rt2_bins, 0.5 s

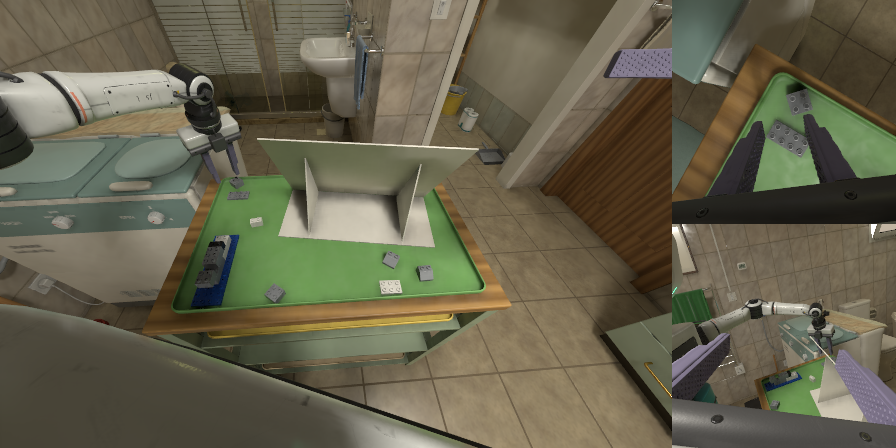R 436 -206 448, -3 100 -7, 94 1 -34, 128. L 586 479 80, 12 19 -97, 84 -54 0, 48. Base. Head 15 50. Camera 144 20 499, 62 17 -77, 26 -97 0

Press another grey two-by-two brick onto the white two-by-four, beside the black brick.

0 128 128 128 128 128 128 0 153 135 112 119 134 156 160 128 128 128 128 128
